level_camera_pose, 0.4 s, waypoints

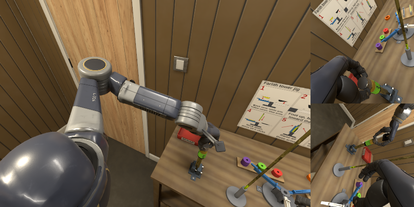R 421 450 82, 26 92 29, -74 0 67, 43, tips 15 18 124, 23 76 125, 6 76 125, -10 40 66, -22 39 60. L 202 473 314, 0 100 -1, -88 0 -47, 24, tips 16 -27 124, 25 -66 125, 6 -66 126, -10 -43 56, -22 -41 51. Base. Camera 692, 0 63 78, 100 0 0
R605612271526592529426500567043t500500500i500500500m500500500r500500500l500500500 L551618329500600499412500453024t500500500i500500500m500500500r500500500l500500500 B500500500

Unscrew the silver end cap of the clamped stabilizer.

R605612270526592529426500567043l501500499 L551618329500600499473499404009t502478493i498511497m500513495r500501500l500501500 B500501500
